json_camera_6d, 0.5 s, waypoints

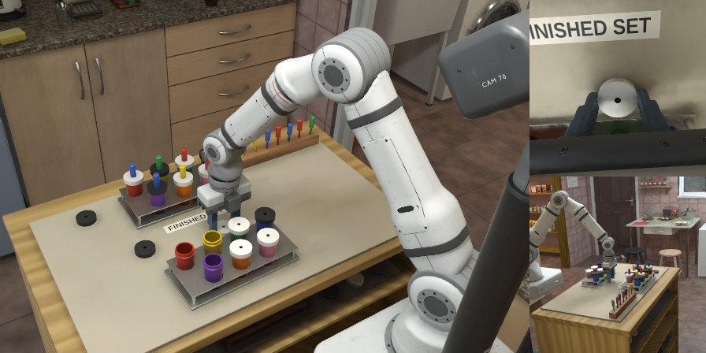R -93 112 1297, -5 79 61, 82 -31 47, 45. Base. Camera 1815, 5 -79 -61
{"arm": {"position": [-0.093, 0.112, 1.297], "rotation": [-0.565, -0.526, 0.636, 0.824, -0.312, 0.474], "gripper": 0.045}, "base": [0.000, 0.000, 0.000]}

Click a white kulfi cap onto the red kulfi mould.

{"arm": {"position": [-0.105, 0.030, 1.194], "rotation": [-0.565, -0.526, 0.636, 0.824, -0.311, 0.474], "gripper": 0.035}, "base": [0.000, 0.000, 0.000]}
